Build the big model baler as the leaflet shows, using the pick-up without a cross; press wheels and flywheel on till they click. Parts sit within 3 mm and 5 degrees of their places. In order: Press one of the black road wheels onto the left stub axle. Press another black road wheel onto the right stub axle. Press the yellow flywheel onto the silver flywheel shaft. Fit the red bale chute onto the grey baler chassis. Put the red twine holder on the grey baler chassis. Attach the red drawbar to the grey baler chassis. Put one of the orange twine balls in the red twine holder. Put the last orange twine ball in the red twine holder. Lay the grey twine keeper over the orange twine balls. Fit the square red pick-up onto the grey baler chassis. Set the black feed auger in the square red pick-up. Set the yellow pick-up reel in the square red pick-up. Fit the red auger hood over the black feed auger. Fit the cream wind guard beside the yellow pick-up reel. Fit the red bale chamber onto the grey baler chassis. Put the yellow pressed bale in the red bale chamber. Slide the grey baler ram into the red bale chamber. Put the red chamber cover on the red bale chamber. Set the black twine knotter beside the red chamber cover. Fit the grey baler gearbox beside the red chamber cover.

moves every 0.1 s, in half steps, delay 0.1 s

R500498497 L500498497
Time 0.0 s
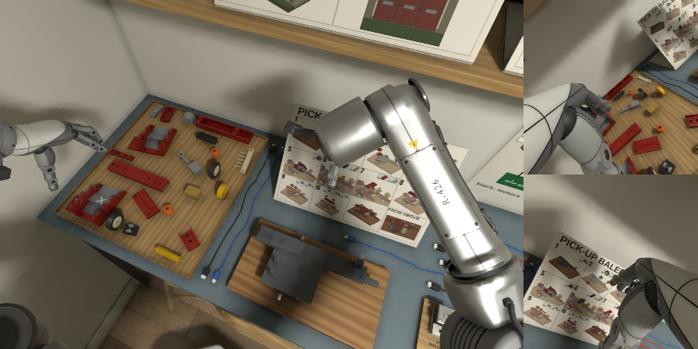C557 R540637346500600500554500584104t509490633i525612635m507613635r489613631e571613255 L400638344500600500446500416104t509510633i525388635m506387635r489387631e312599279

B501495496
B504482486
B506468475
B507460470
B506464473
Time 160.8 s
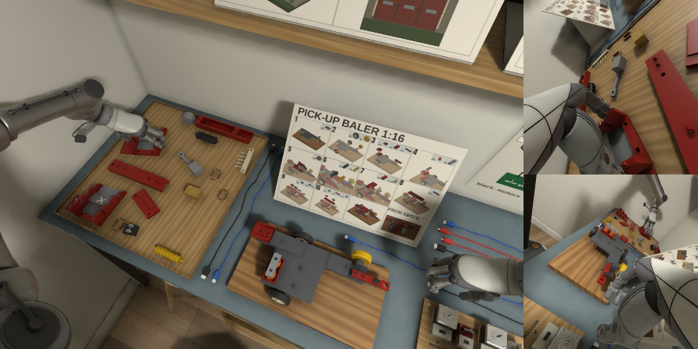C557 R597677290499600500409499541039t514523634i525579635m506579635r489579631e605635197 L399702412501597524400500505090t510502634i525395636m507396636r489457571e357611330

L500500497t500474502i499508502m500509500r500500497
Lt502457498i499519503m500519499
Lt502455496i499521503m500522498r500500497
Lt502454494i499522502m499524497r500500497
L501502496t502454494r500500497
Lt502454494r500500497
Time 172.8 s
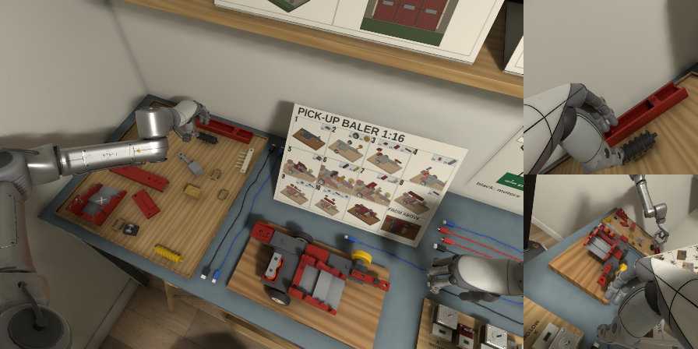C557 R597677289499600500409499541039t514523634i525579635m506579635r489579631e605635197 L446696423510597522460524411033t515474634i526424635m507425635r489457571e364633333

hold
L501500496
L506516494
L510532490
L511544489
L509544492i500501500m500501500
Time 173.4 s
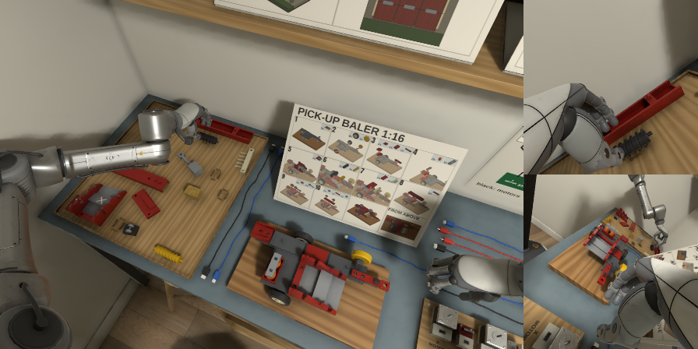C557 R597677289499600500409499541039t514523634i525579635m506579635r489579631e605635197 L448700422510597522460524411033t515474634i526424635m507425635r489457571e365638333

L506532494501502499500t501497500i500504500m500505500
L501516496i500504500
L497506497i500504500m500505500
Lt500498501i500504500m500505500
L501500499t500498501i500504500m501500500
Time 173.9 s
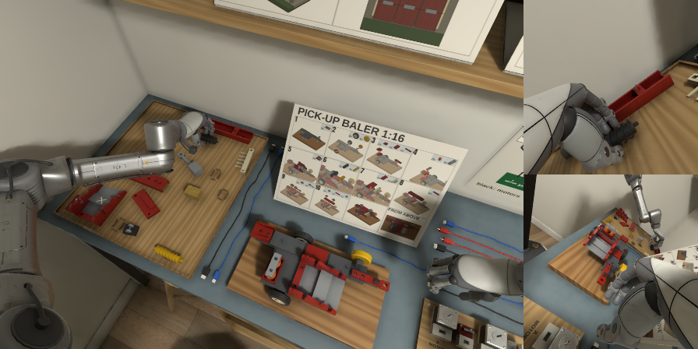C557 R597677289499600500409499541039t514523634i525579635m506579635r489579631e605635197 L448707422510597522460525412026t515471634i526429635m507430635r489457571e366642333

Lt501497500i500499500m500499500
Lt500493498i499503499m500504498r500500499
Lt501486496i499507498m499509497r500500497
Lt502480494i499511497m499512496
Lt502481494r500500497
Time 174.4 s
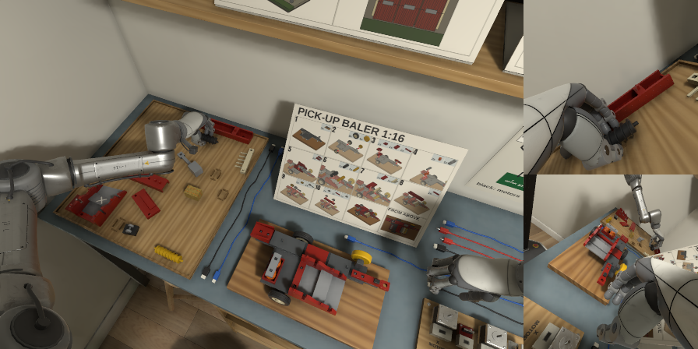C557 R597677289499600500409499541039t514523634i525579635m506579635r489579631e605635197 L449707422510597522460525412023t515469634i526430635m507431635r489457569e366642333

L500496494t502480494i499511497m500511496r500500497e506492506
L506484486499504501500t502480494r500500497e501484504
L516470473499510501500t501480494i498510497r500500497e496472504
L530460451499518501500t502480493m499511496r500499497
L543458430499526501500t502479493r500499497
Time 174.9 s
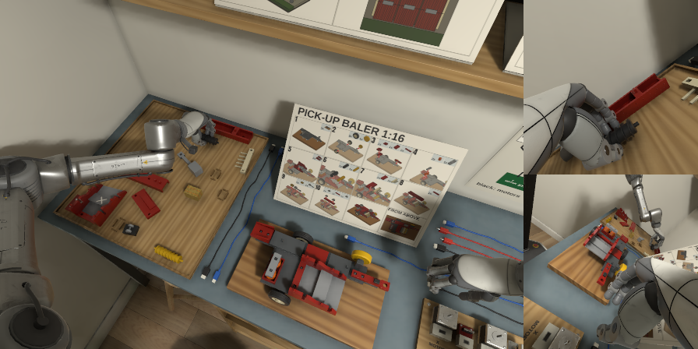C557 R597677289499600500409499541039t514523634i525579635m506579635r489579631e605635197 L451704418511597521455524414022t515469634i526431635m508431635r489457565e365637333

L553460414497532500500t502479493r500499497
L559466406496534501500t502480494r500499498
L562468400496536501500t502480494
L562468400497538503500t502480494r500498499
L563468402497538503500t502479494
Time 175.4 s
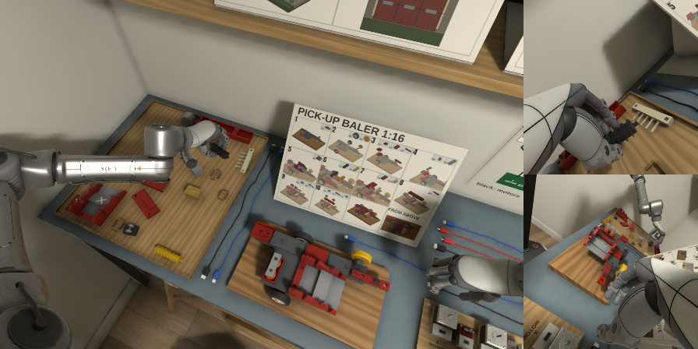C557 R597677289499600500409499541039t514523634i525579635m506579635r489579631e605635197 L465695395515598516432522430022t515469634i525431635m507432635r489455561e362629333

L563468402496538504500t501479494
L562470400494538503500t501479494e524472519
L562470400497538503500t501479493e528476520
L563470402497536503500t501479493e534480523
L564472400497536503500t501479493
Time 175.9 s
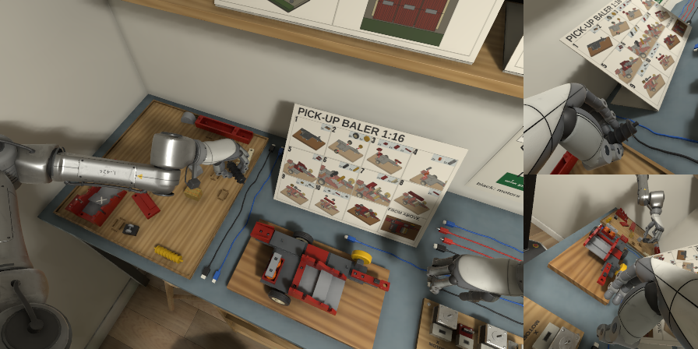C557 R597677289499600500409499541039t514523634i525579635m506579635r489579631e605634197 L481687370516598509412518455022t515469634i525431635m507432635r489453560e367622336

L563472399497538503500t501480494
L563472399497538503500t501480494
L563472402499538504500t501480494
L564474400499538504500t501479494
L564474400499538504500t501479494
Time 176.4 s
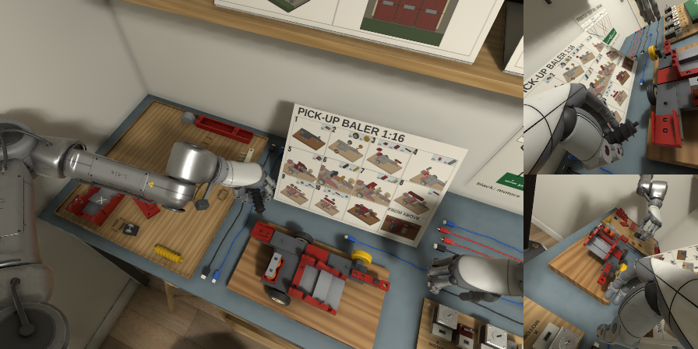C557 R597677289499600500409499541039t514523634i525579635m506579635r489579631e605635197 L497681344514599503402515486022t515469634i525431635m507432635r489453560e379621343

L563476399497536503500t501479493
L563478399499536504500t501479493
L563480399499538504500t501479493e597496528
L564486400500538503500t501479494e603492525
L563494402500536503500t501480494e606498519
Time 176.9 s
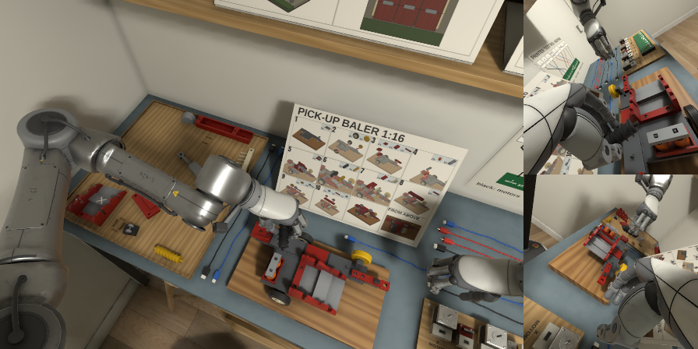C557 R597677289499600500409499541039t514523634i525579635m506579635r489579631e605634197 L513676318510599498402511519022t515469634i525431635m507432635r489453560e402621350

L554506410500532503500t501479494e596512512
L546512424500528503500t501479493
L529520449500518500500t501479493
L514518472500510500500t501479493
L503512489t501479494
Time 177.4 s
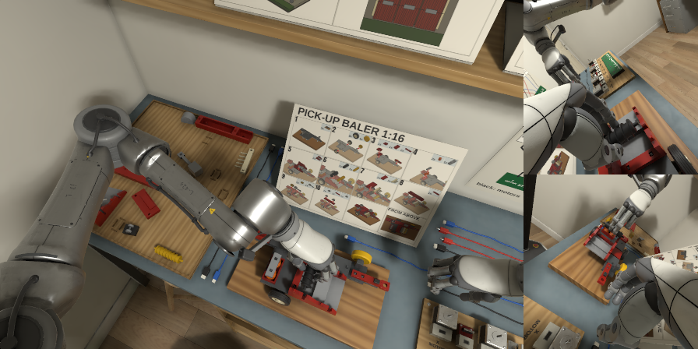C557 R598677289499600500409499541039t514523634i525579635m506579635r489579631e605635197 L525679300507600497409508541022t515469634i525431635m507432635r489453560e420624351

Lt501479494
L497500500499500499500t501479494
Lt501479493
Lt501479493
Lt501479493
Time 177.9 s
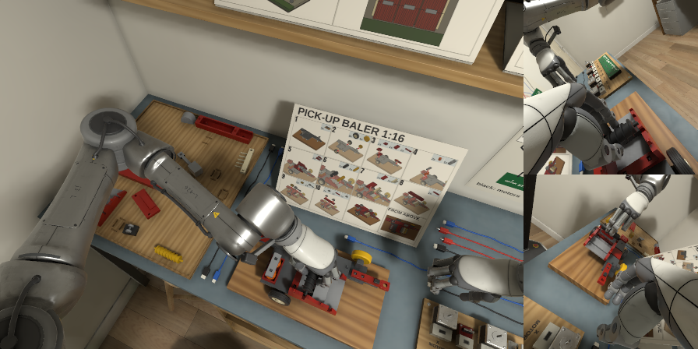C557 R598677289499600500409499541039t514523634i525579635m506579635r489579631e605635197 L526680299508600496410509542022t515469634i525431635m507432635r489453560e420625351

Lt501479493
L496498499t501479493
L494498500t501479493
Lt501479493
Lt501479494i499509498
Lt501479494
Lt500479493
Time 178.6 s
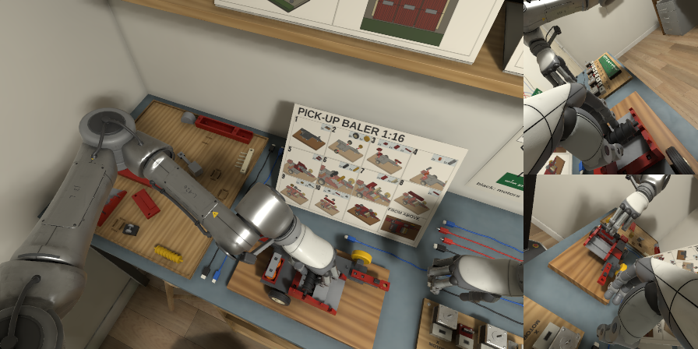C557 R598677289499600500409499541039t514523634i525579635m506579635r489579631e605635197 L525680299508600496410509542022t515469634i526431635m507431635r489453560e420625351

Lt500479493i499509497
L497500497t500479493
L497502497t500480493
L496506496501502499500t500479493
L497508497t500479493
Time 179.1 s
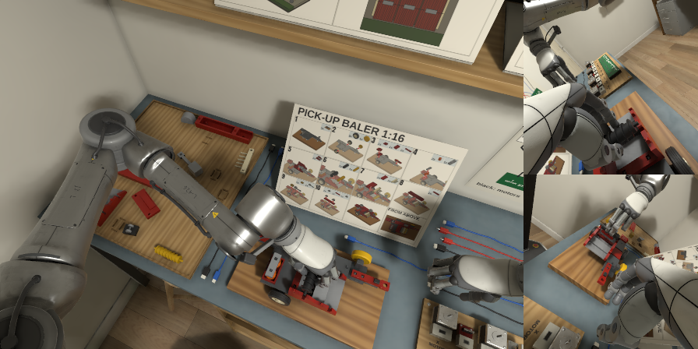C557 R598677289499600500409499541039t514523634i525579635m506579635r489579631e605635197 L525681299508600496410509542022t515469634i526431635m507431635r489453560e420626351

L497508497t500479494
L499506499t500479494
Lt500479494
Lt500479493
Lt500479493
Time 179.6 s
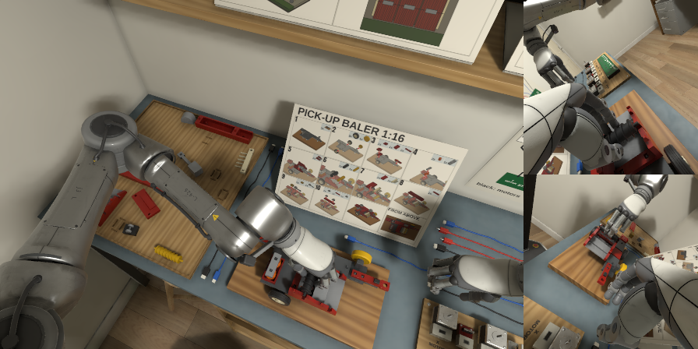C557 R598677289499600500409499541039t514523634i525579635m506579635r489579631e605635197 L525683299508600496410509543022t515469634i526431635m507431635r489453560e420627351

Lt500479493
Lt500479493
Lt500479493
L496500499499498501500t500479493
L496504499t500479493
L499510499t500479493
L499520499t500479493
L499528499t500479493
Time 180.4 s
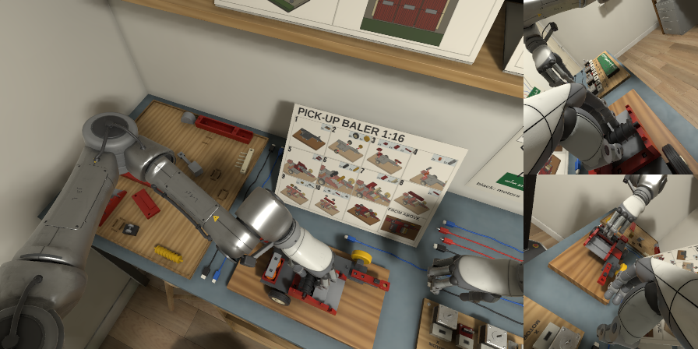C557 R598677289499600500409499541039t514523634i525579635m506579635r489579631e605635197 L525685299507600496410508542022t515469634i526431635m507431635r489453560e420629351

L497530500t500479493
L497524500t500479493
L496516499t500479493
L497508497t500480493
Lt500480494
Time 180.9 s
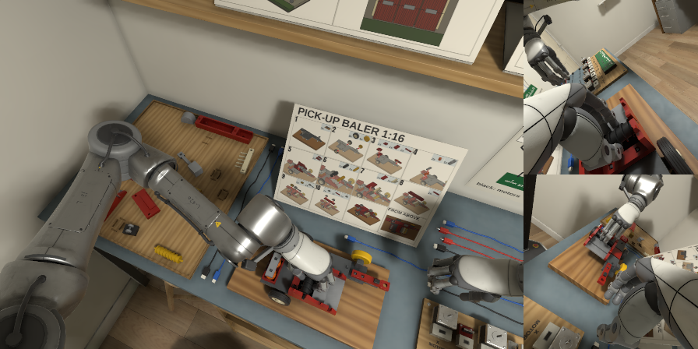C557 R598677289499600500409499541039t514523634i525579635m506579635r489579631e605635197 L525691299507600496410509542022t515469634i526431635m507432635r489453560e420633350

Lt500479493
Lt500479493m499510496
Lt500479493
Lt500489497i499504499m500505498
Lt500501500i500501500m501500500
Li500499500m500499500
hold
Lt500500499i500499500m500498500
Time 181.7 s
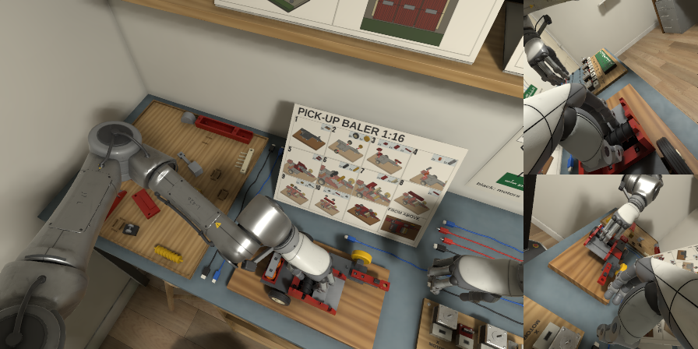C557 R598677289499600500409499541039t514523634i525579635m506579635r489579631e605635197 L525691299507600496410509542025t515472634i526430635m507431635r489453560e420633350

Lt500501500i500498500
Lt499504500i500495500m500494501
Lm500494501
Lt500502500i500498500m500493501
Lm500497500
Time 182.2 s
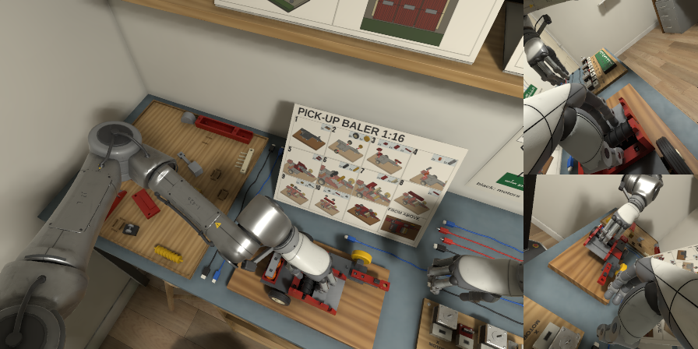C557 R598677289499600500409499541039t514523634i525579635m506579635r489579631e605635197 L525691299507600496410508542033t514475634i526425635m507425635r489453560e420633350

Lt500499500m500501500
hold
L499498499
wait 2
Li500499500m500499500r500502505
Lr500503507
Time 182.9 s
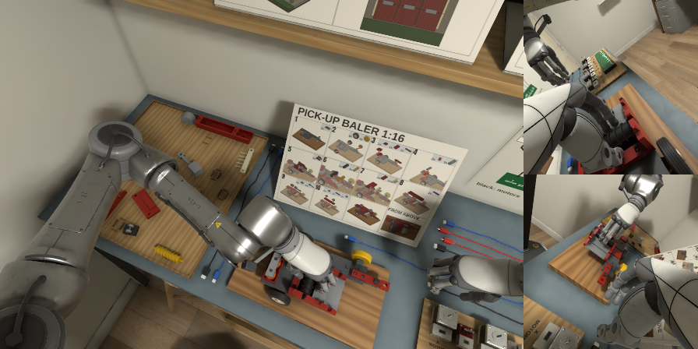C557 R598677289499600500409499541039t514523634i525579635m506579635r489579631e605635197 L525691299507600496410508542032t515474634i526426635m507426635r489453560e420633350

Lr500503507
Lr500501506
L496490499
L494476500500502500500
L483460503500508497500m500501500r500500501
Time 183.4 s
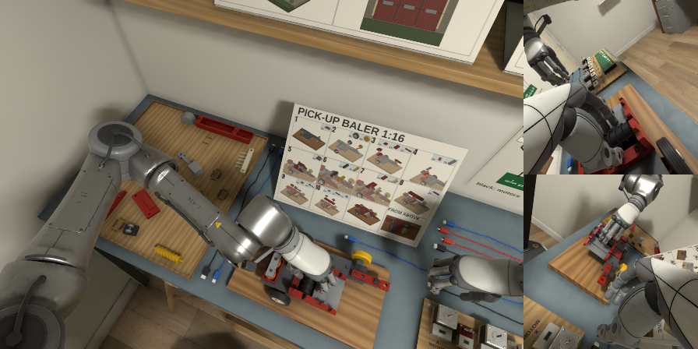C557 R598677289499600500409499541039t514523634i525579635m506579635r489579631e605635197 L525690299507600496410508542033t515474634i526425635m507425635r489457570e420631350

L465446507500516497500t500495499i499503499m500503499r500500499
L439444512499528499500t500500501i500501500m500501500r500500501
L416450518497540497500t500498500i500501500m500502500
L401468522497548497500t500493499i500504500m499504499r500500498
L391484523496552499500t500501500i500500501m500499500r499500500
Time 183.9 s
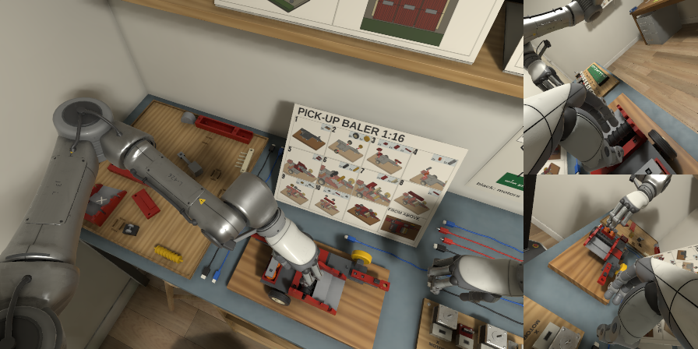C557 R598677289499600500409499541039t514523634i525579635m506579635r489579631e605635197 L511678302509599494422511562029t515472634i526426635m507427635r489457571e405612351

L388500523494556500500i500499500r500500501
L387512525493558499500
L387522522493558499500
L387528522493556501500
L388532523493556501500
